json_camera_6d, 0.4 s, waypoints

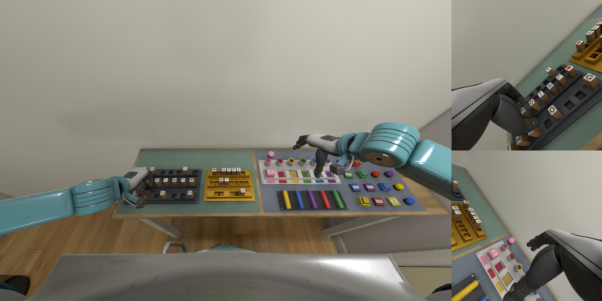R 272 31 508, 0 60 80, -29 -76 58, 96, tips 15 -12 123, 21 106 124, 4 106 125. L -285 138 560, 0 61 80, 1 80 -61, 10, tips 15 -29 124, 15 -65 126, 6 -43 73. Base. Head 0 53. Camera 624, 0 -61 -80
{"right": {"position": [0.272, 0.031, 0.508], "rotation": [-0.956, 0.237, -0.174, -0.295, -0.762, 0.577], "gripper": 0.096, "thumb": [0.015, -0.012, 0.123], "index": [0.021, 0.106, 0.124], "middle": [0.004, 0.106, 0.125]}, "left": {"position": [-0.285, 0.138, 0.560], "rotation": [1.000, -0.004, 0.004, 0.005, 0.796, -0.605], "gripper": 0.010, "thumb": [0.015, -0.029, 0.124], "index": [0.015, -0.065, 0.126], "middle": [0.006, -0.043, 0.073]}, "base": [0.000, 0.000, 0.000], "head": [0.001, 0.920]}

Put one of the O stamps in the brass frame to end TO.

{"right": {"position": [0.272, 0.031, 0.508], "rotation": [-0.956, 0.238, -0.174, -0.294, -0.762, 0.577], "gripper": 0.096, "thumb": [0.015, -0.012, 0.123], "index": [0.021, 0.106, 0.124], "middle": [0.004, 0.106, 0.125]}, "left": {"position": [-0.319, 0.163, 0.584], "rotation": [1.000, -0.009, 0.001, 0.008, 0.799, -0.602], "gripper": 0.011, "thumb": [0.015, -0.029, 0.124], "index": [0.016, -0.065, 0.125], "middle": [0.006, -0.044, 0.074]}, "base": [0.000, 0.000, 0.000], "head": [0.001, 0.920]}
